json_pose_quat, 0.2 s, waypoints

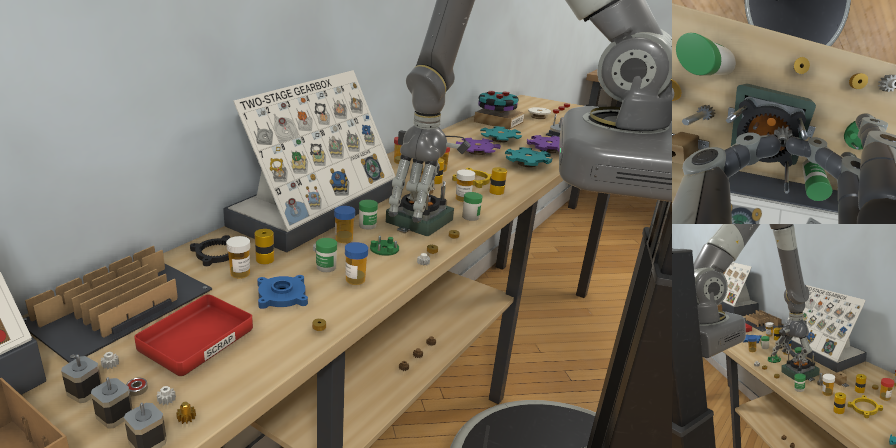R 448 -115 77, 0 -2 -100, 17 99 -2, 6, tips 0 -17 158, 30 101 174, 0 13 160, -30 95 176. Base. Camera 221 1211 647, 28 -85 -44, -95 -32 1
{"arm": {"position": [0.448, -0.115, 0.077], "rotation": [0.000, 0.084, 0.996, -0.009], "gripper": 0.006, "thumb": [0.000, -0.017, 0.158], "index": [0.030, 0.101, 0.174], "middle": [0.000, 0.013, 0.160], "ring": [-0.030, 0.095, 0.176]}, "base": [0.000, 0.000, 0.000]}

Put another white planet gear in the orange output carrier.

{"arm": {"position": [0.448, -0.114, 0.073], "rotation": [0.001, 0.088, 0.996, -0.013], "gripper": 0.000, "thumb": [0.000, -0.013, 0.156], "middle": [0.000, 0.007, 0.157]}}
